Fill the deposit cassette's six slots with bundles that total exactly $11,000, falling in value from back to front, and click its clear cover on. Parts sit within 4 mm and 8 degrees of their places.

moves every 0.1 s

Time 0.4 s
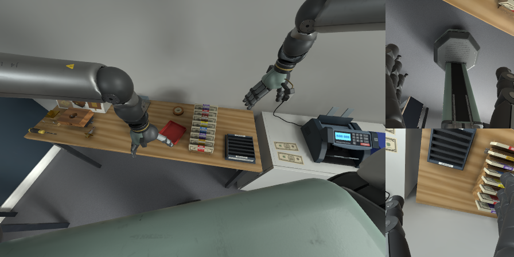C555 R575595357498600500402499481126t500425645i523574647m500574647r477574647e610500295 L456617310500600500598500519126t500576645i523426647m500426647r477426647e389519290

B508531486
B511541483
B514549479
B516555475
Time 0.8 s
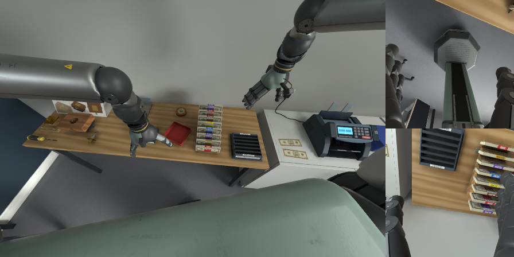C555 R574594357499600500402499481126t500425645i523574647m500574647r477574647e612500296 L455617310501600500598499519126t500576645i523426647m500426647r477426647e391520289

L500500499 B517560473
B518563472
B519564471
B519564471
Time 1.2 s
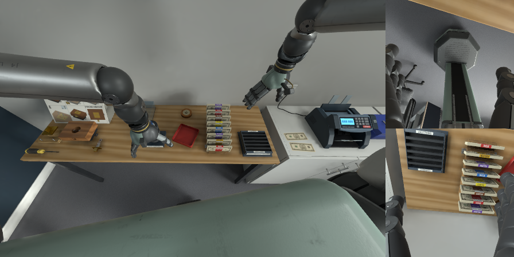C555 R575595357499600500402499481126t500425645i523574647m500574647r477574647e613500295 L456617310501600500598499519126t500576645i523426647m500426647r477426647e393520289

B518562472
R500499499 B517560473
B515554475
B513548478
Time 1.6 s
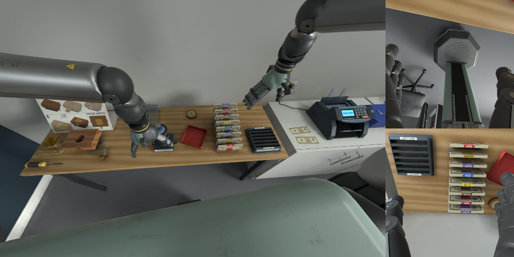C555 R575594357499600500402499481126t500425645i523574647m500574647r477574647e614500295 L457617309501600500598499519126t500576645i523426647m500426647r477426647e393519289

B511539482
B508530487
B505521491
B503511495
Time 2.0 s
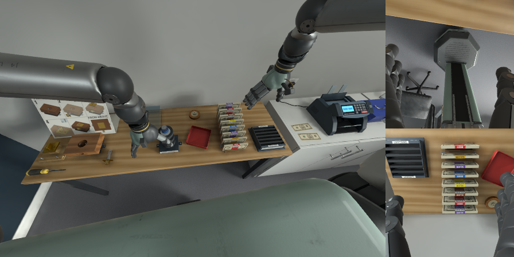C555 R576594357499600500402499481126t500425645i523574647m500574647r477574647e613500294 L457617309501600500598499519126t500576645i523426647m500426647r477426647e392519290

hold
hold
hold
hold
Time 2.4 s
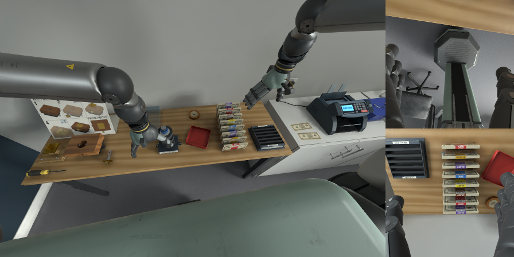C555 R575595357499600500402499481126t500425645i523574647m500574647r477574647e610500294 L456617309501600500598500519126t500576645i523426647m500426647r477426647e389519290

hold
hold
hold
hold
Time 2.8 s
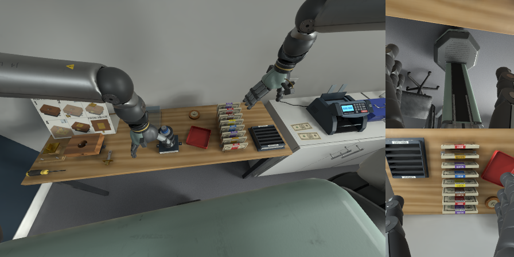C555 R575595357499600500402499481126t500425645i523574647m500574647r477574647e611500294 L456617309501600500598499519126t500576645i523426647m500426647r477426647e390519290

hold
hold
R499501499
R499504499e498505503 L499499499e500502499
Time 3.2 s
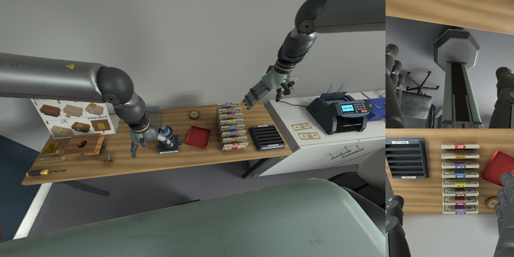C555 R575595357499600500402499481126t500425645i523574647m500574647r477574647e611500294 L456617309501600500598499519126t500576645i523426647m500426647r477426647e390519290

R499507498e498509502 Le499504497
R499509498e498512502 Le499505496
R499511498e498513502 L499498498e499506496
R499515498e498515502 Le499507495
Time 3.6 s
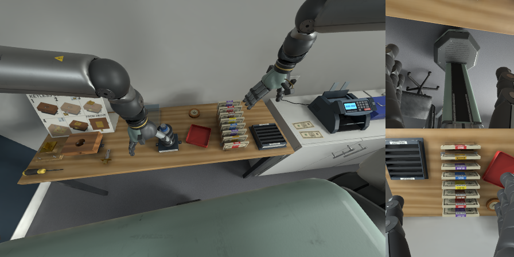C555 R575595357499600500402499481126t500425645i523574647m500574647r477574647e611499294 L456611309501600500598499519126t500576645i523426647m500426647r477426647e390516289

R499517499e497518502 Le499508494
R499518499e497520502 Le499509494
R499518499e498520502 Le500509494
R499520498e498521502 Le500510494
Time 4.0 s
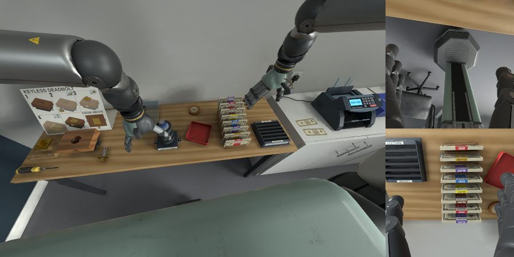C555 R575595357499600500402499481126t500425645i523574647m500574647r477574647e611499294 L456602310501600500598499519126t500576645i523426647m500426647r477426647e389510286

R500520498e498521502 Le500510494
R500519498e498521502 Le500510494
R499518499e498520502 Le500510494
R499517499e498518502 Le501510495
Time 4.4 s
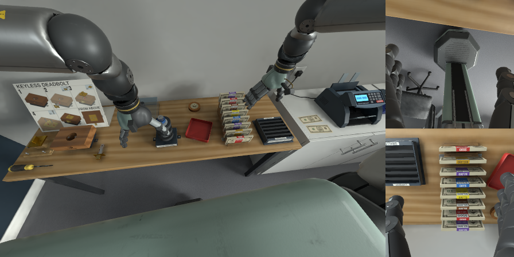C555 R575595357499600500402499481126t500425645i523574647m500574647r477574647e611499294 L456593310501600500598500518126t500576645i523426647m500426647r477426647e389506283

R499515499e498516502 Le501509496
R499512499e498513502 Le501507496
R499510498e498511502 Le501506497
R500507498e499508502 L500500499
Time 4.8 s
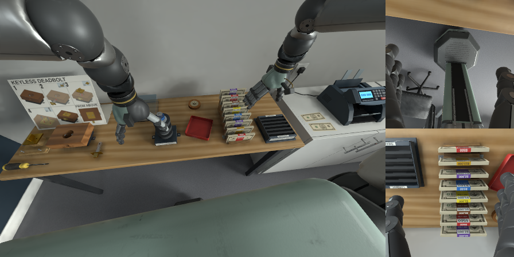C555 R575594357499600500402499481126t500425645i523574647m500574647r477574647e610499294 L456588310500600500598500519126t500576645i523426647m500426647r477426647e389503280

R500504498e499505502 L500501499
hold
L499500498
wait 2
Rt500501500i500499500m500499500r500499500
Rt500505500i500493501m500493501r500493501
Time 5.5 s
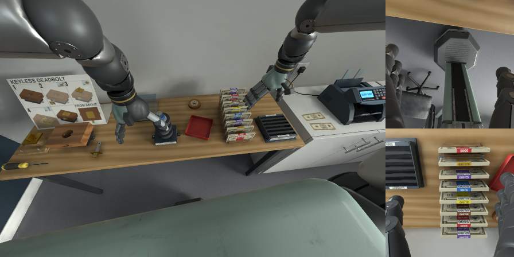C555 R575595357499600500402499481126t500425645i523573647m500573647r477573647e611500294 L456587310500600500598500518126t500576645i523426647m500426647r477426647e389503280

Rt500515504i500479505m500479505r500479505
Rt500540508i500475505m500475505r500475505
Rt500547506i500477503m500477503r500477503
Rt500543502i500483500m500483500r500483500
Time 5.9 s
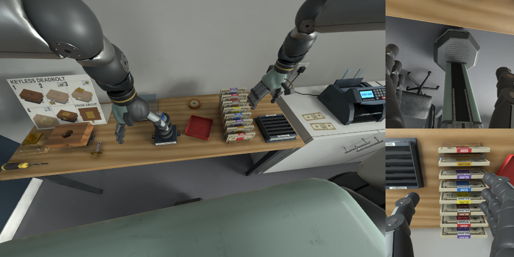C555 R575595357499600500402499481078t500454652i523550652m500550652r477550652e611500294 L456587310500600500598500518126t500576645i523426647m500426647r477426647e389503280

Rt500530497i500488498m500488498r500488498
Rt500521495i500490498m500490498r500490498
Rt500518492i500490497m500490497r500490497
Rt500514493i500491497m500491497r500491497
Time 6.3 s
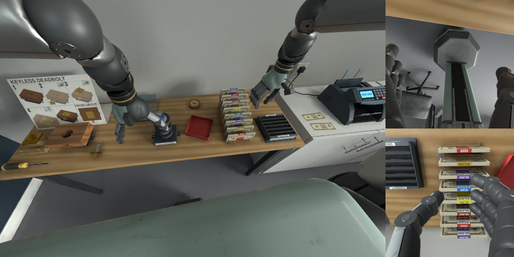C555 R575595357499600500402499481032t500485649i523535649m500535649r477535649e611500294 L456587310500600500598500518126t500576645i523426647m500426647r477426647e389503280

hold
Rt500504497
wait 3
R499499498
R498498498
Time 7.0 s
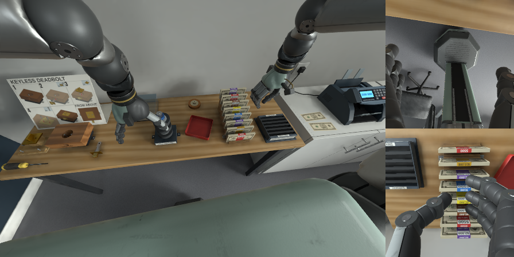C555 R575595357499600500402499481018t500494643i523530647m500530647r477530647e611500294 L456587310500600500598500518126t500576645i523426647m500426647r477426647e389503280

hold
hold
hold
R496503506500501500500
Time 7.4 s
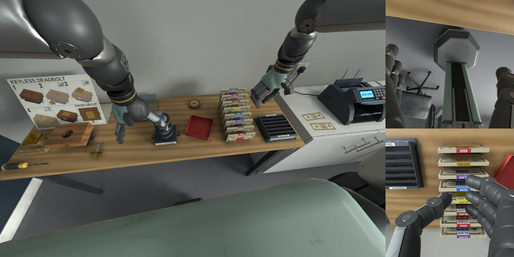C555 R575595357499600500402499481018t500494643i523530647m500530647r477530647e611500294 L456587310500600500598500518126t500576645i523426647m500426647r477426647e389503280

R492506514501503500500
R490507517501508501500
R491506515502514503500
R493506512503517504500
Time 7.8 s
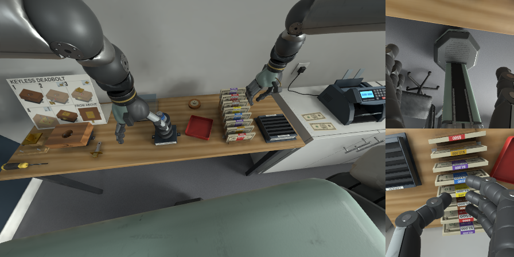C555 R571598364496600502400497496018t500494643i523530647m500530647r477530647e607501299 L456587310501600500598500518126t500576645i523426647m500426647r477426647e390503280

R494505510503518504500
R495504509503518503500
R495503509503518503500
R494504509503518503500
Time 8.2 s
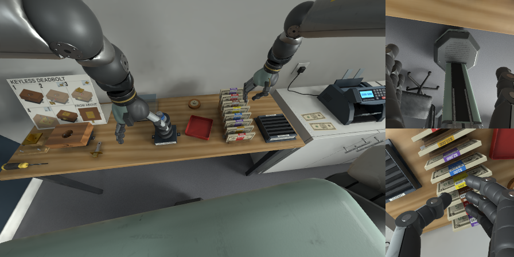C555 R569600369493599507403491523018t500494643i523530647m500530647r477530647e608505301 L456587310500600500598500518126t500576645i523426647m500426647r477426647e389503280

R494504509503517503500
R494503509503517503500
R495503508503517503500
R495503507503518503500
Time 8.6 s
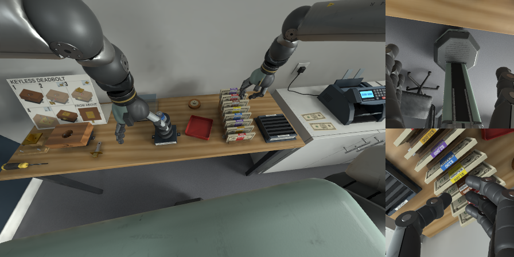C555 R567602373491599513413486547018t500494643i523530647m500530647r477530647e609508302 L456587310500600500598500518126t500576645i523426647m500426647r477426647e389503280

R495503507503518503500
R495503508503517503500
R495504508502517503500
R495504508502517503500
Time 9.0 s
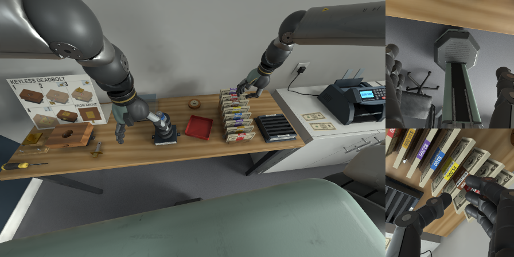C555 R565604378491598518429480568018t500494643i523530647m500530647r477530647e609510304 L456587310500600500598500518126t500576645i523426647m500426647r477426647e389503280

R494504508503517503500
R494504507503518503500e500509505
R495505507503518504500
R496507507503517503500
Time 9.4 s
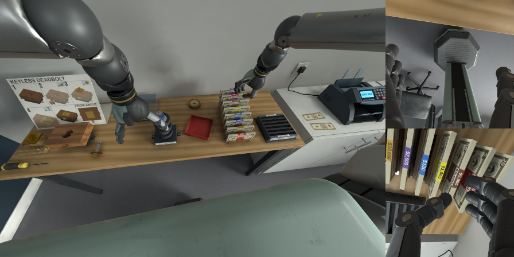C555 R563606382491597525451474583018t500494643i523530647m500530647r477530647e610513305 L456587310500600500598500518126t500576645i523426647m500426647r477426647e389503280

R495507507503517503500
R494509506503517503500
R495510506503517503500
R496513505503518503500
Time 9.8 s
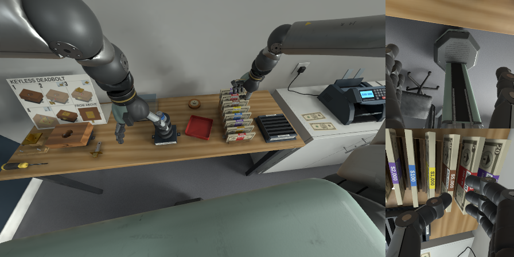C555 R561611385494595530475469592018t500494643i523530647m500530647r477530647e608516308 L456587310500600500598500518126t500576645i523426647m500426647r477426647e389503280

R496515504502517503500
R497518503502510502500e490502509
R498519502501504501500
R499511500
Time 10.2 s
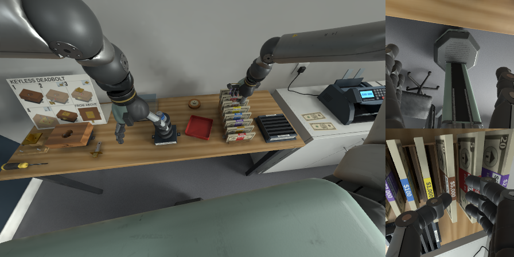C555 R560619387496595532489468594018t500494643i523530647m500530647r477530647e605517311 L456587309500600500598500518126t500576645i523426647m500426647r477426647e389503280

R499503499
hold
hold
R500507498
R501516498
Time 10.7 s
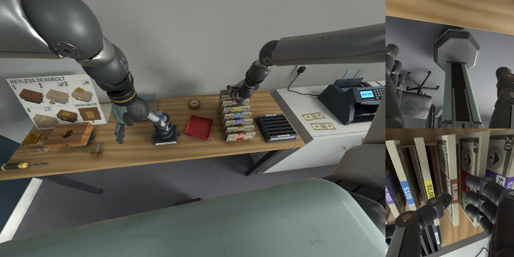C555 R560622387496595532489468594018t500494643i523530647m500530647r477530647e605519312 L456587310500600500598500518126t500576645i523426647m500426647r477426647e389503280

R501519499
R500516499501499500500
R500509499
hold
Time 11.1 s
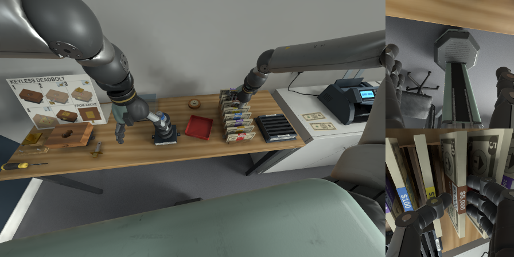C555 R560627387496594533488467594018t500494643i523529647m500530647r477529647e605522313 L456587309500600500598500518126t500576645i523426647m500426647r477426647e389503280

hold
R499499498
hold
Rt500508495i500493500m500493500r500493500
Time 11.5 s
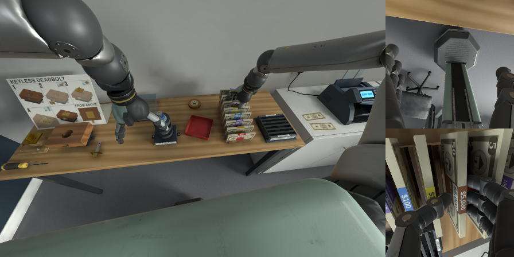C555 R560627387496594533488467594018t500494643i523529647m500529647r477529647e605522313 L456587309500600500598500518126t500576645i523426647m500426647r477426647e389503280

Rt500513492i500496501m500496501r500496501
Rt500509494i500496501m500496501r500496501
Rt500504498i500495501m500495501r500495501
Ri500495501m500495501r500495501
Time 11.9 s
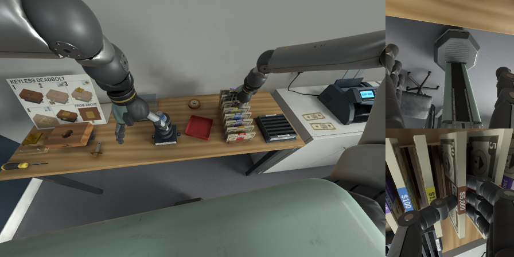C555 R560627387496594533488467594006t500502639i523525649m500525649r477525648e605522313 L456587309500600500598500518126t500576645i523426647m500426647r477426647e389503280

Rt500501501i500495501m500495501r500495501
Rt500500502i500493500m500493500r500493500
Rr500494499
hold
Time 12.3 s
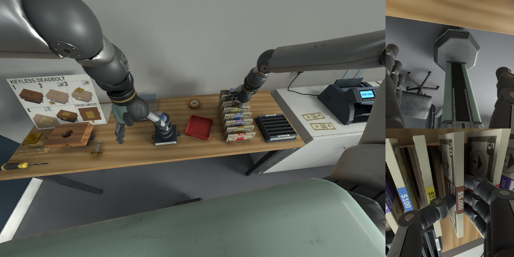C555 R560627387496594533488467593006t500499641i523523650m500523650r477523650e605522313 L456587310500600500598500518126t500576645i523426647m500426647r477426647e389503280

hold
hold
R500496498
R500490498
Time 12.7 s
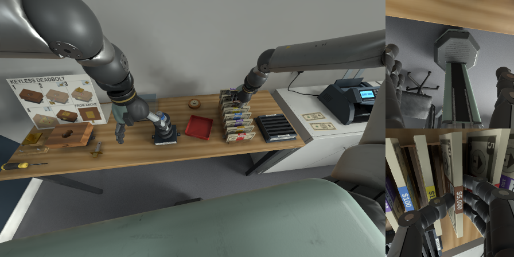C555 R560626386496594533488467594006t500498642i523522650m500522650r477522649e605521313 L456587309500600500598500518126t500576645i523426647m500426647r477426647e389503280

R500479499
R502469499
R511461498
R523461497
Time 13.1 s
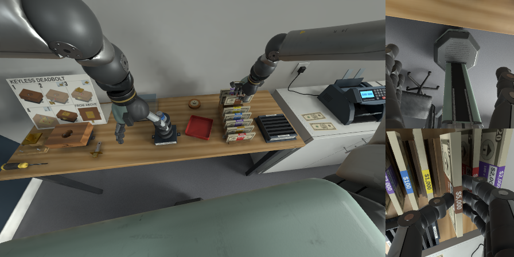C555 R564613386495594533488467593006t500498643i523522650m500522650r477522649e607516309 L456587309501600500598500518126t500576645i523426647m500426647r477426647e390503280

R537473496499500499500
R547488496497500499500
R551497496497500500500
R551501496497500500500
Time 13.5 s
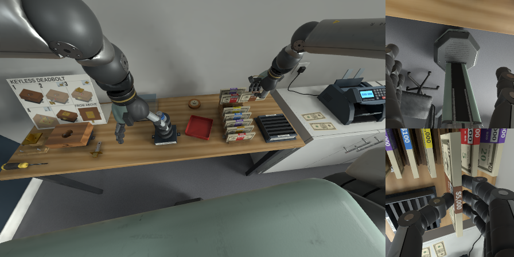C555 R584609385495595530487470595006t500498643i523522650m500522650r477522649e616516300 L456587310501600500598500518126t500576645i523426647m500426647r477426647e389503280

R551502494497500499500
R550502494497500499500
R550502495497500499500
R550503495497500499500
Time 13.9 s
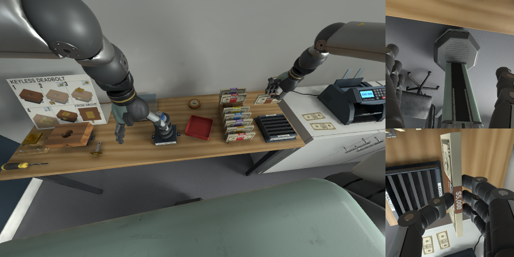C555 R606611384496597525487475596006t500498643i523522650m500522650r477522649e621519295 L456587310500600500598500518126t500576645i523426647m500426647r477426647e389503280

R549506495497500499500
R546511495
R537522496
R526531496
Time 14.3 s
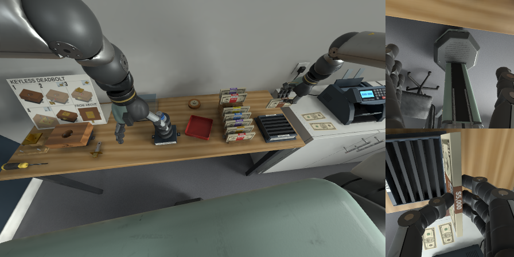C555 R624618383496597523487477596006t500498643i523522650m500522650r477522649e623523294 L456587310500600500598500518126t500576645i523426647m500426647r477426647e389503280

R514530497
R505523498
R500513499
R499507498
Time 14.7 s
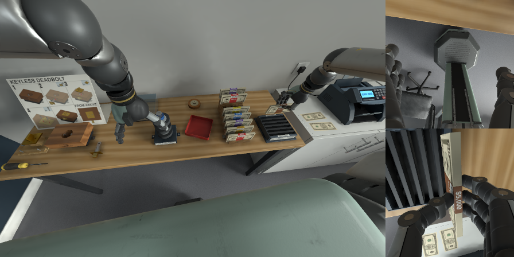C555 R627628382497597523487477596006t500498643i523522650m500522650r477522649e624527296 L456587309500600500598500518126t500576645i523426647m500426647r477426647e389503280

hold
hold
R499498499
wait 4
R499497499
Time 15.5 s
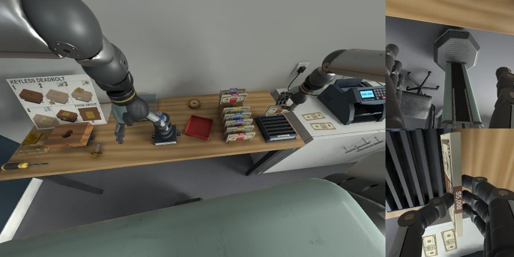C555 R627629382497597523487477596006t500498643i523522650m500522650r477522649e624528296 L456587310500600500598500518126t500576645i523426647m500426647r477426647e389503280

hold
hold
hold
R494503498499500499500
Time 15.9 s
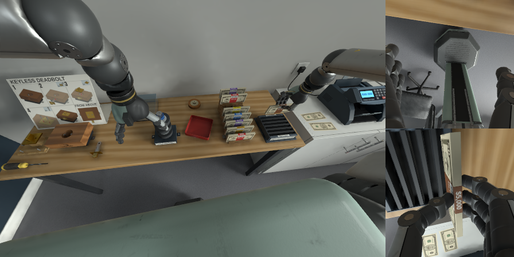C555 R627628382497597523487477596006t500498643i523522650m500522650r477522649e624528296 L456587310500600500598500518126t500576645i523426647m500426647r477426647e389503280

R489508499498501499500
R491512499
R496515499
R499515498
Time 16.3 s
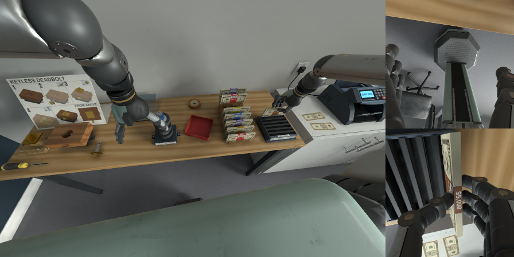C555 R624635382498598521487479597006t500498643i523522650m500522650r477522649e622529299 L456587310500600500598500519126t500576645i523426647m500426647r477426647e389503280

R500512498e495504508
R499512499e494502508
R499513499e493502509
R499513499e494504508
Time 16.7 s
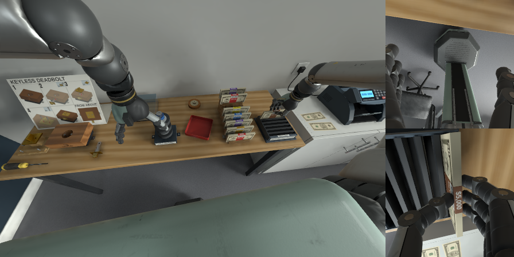C555 R624641383498598521487479597006t500498643i523522650m500522650r477522649e620530302 L456587309500600500598500518126t500576645i523426647m500426647r477426647e389503280

R499512499e495505507
R499511498501500500500e496505506
R500508498e496504506
R499504498e496502505
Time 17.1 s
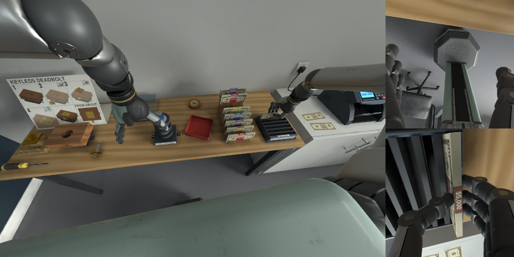C555 R624646383498598522487478597006t500498643i523522650m500522650r477522649e619532303 L456587309500600500598500518126t500576645i523426647m500426647r477426647e389503280

Re497501504
R499499498
hold
Rt500494501i500506500m500506500r500506500
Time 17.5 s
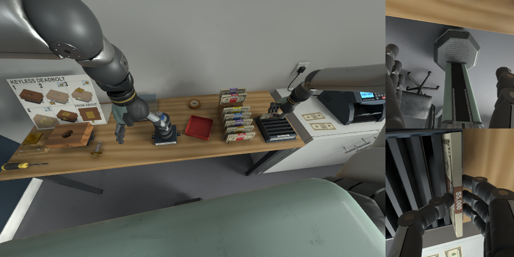C555 R624646383498598522487478597006t500498643i523522650m500522650r477522649e618532304 L456587310500600500598500518126t500576645i523426647m500426647r477426647e389503280

Rt500491501i500507500m500507500r500507500
Rt500491501
Rt500496500i500505499m500505499r500504499
Rt500501500
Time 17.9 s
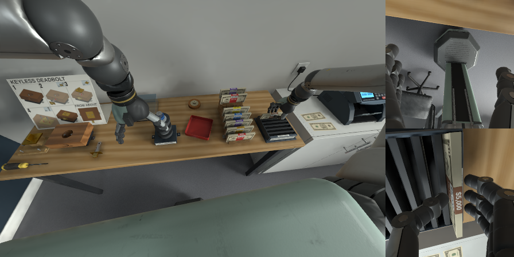C555 R624646382498598522487478597021t500490643i523529649m500529649r477529649e618532304 L456587310500600500598500518126t500576645i523426647m500426647r477426647e389503280

Rt500503500m500502499r500502499
Rt500504500i500501499m500501499r500501499
Ri500500499m500500499r500500499
Ri500500499m500500499r500500499
Ri500500499m500500499r500500499
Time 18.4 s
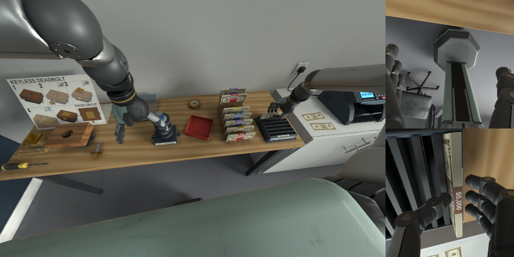C555 R624646383498598522487478597018t500494643i523530647m500530647r477529647e618532304 L456587310500600500598500518126t500576645i523426647m500426647r477426647e389503280

Ri500500499m500500499
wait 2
R499492499
R499484499
R497474499
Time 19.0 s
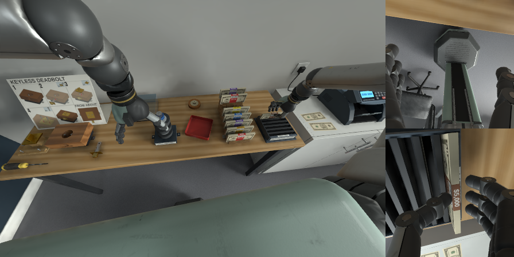C555 R624644382498598522487478597018t500494643i523530647m500530647r477529647e619530303 L456587309500600500598500518126t500576645i523426647m500426647r477426647e389503280

R493466501
R483462505
R472464508501500500500
R462470512502500500500
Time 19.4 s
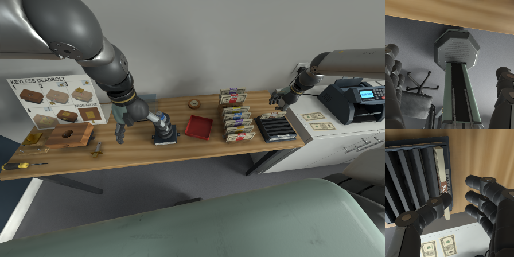C555 R617629385498597523487477597018t500494643i523530647m500530647r477529647e618523301 L456587310500600500598500518126t500576645i523426647m500426647r477426647e389503280

R456476514502500500500
R455480514502500500500
R454481514503500501500
R454482514503500501500
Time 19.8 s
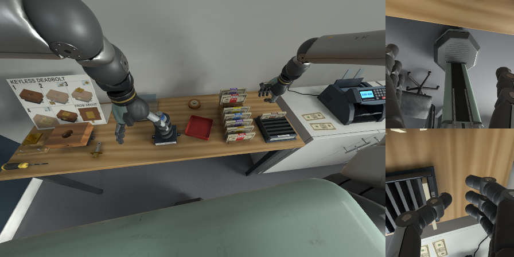C555 R598620391497597526488474596018t500494643i523530647m500530647r477529647e613517304 L456587310500600500598500519126t500576645i523426647m500426647r477426647e389503280

R455481514503500501500
R455481514503500501500
R455482513503500500500
R454482514502500500500
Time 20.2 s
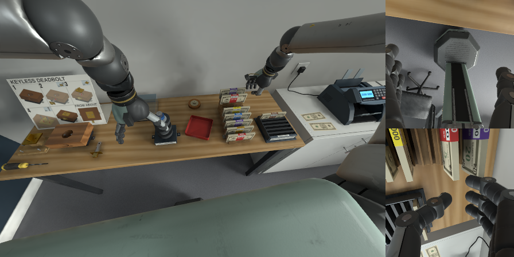C555 R579612398497595530488470595018t500494643i523530647m500530647r477529647e604513310 L456587309500600500598500518126t500576645i523426647m500426647r477426647e389503280

R455482514502500501500
R457487513502500501500
R461494511
R474505507
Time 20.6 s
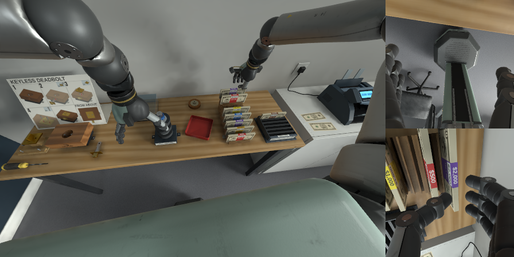C555 R561607404496595532488468594018t500494643i523530647m500530647r477529647e592511316 L456587309500600500598500518126t500576645i523426647m500426647r477426647e389503280

R488513503
R497511500
hold
hold
